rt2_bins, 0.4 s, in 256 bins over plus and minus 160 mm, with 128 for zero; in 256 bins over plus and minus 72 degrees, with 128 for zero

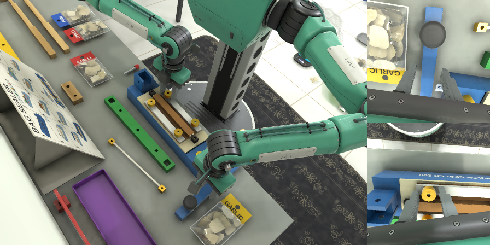R 439 66 93, 0 -1 -100, -10 99 -1, 36. L 584 369 60, -1 0 -100, -13 -99 1, 45. Base. Camera 966 497 854, -50 -33 -80, -68 72 13

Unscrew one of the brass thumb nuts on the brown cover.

0 128 128 128 128 128 62 254 128 128 128 128 128 128 150 128 128 128
